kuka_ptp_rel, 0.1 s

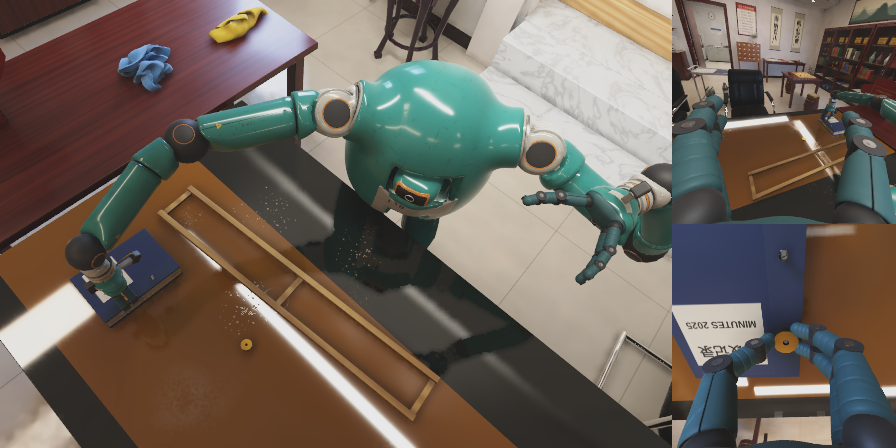R joints 66 85 -64 49 -76 75 103, 461 -664 818, -1 0 -100, 57 82 0, 16, tips 0 -17 144, 12 15 146, -12 17 146. L joints 50 66 31 136 -81 62 -70, 390 172 1281, 58 -81 -7, -81 -58 6, 126, tips 0 75 145, 12 -74 147, -12 -74 147. Torso joints 435. Base. Camera 808 -193 1904, -51 1 -86, -14 99 9

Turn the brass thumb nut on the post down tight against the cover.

R: PTP_REL {A1 0.03, A2 0.17, A3 -0.26, A4 0.27, A5 0.31, A6 -0.20, A7 11.05}
R: GRIP(1.2)
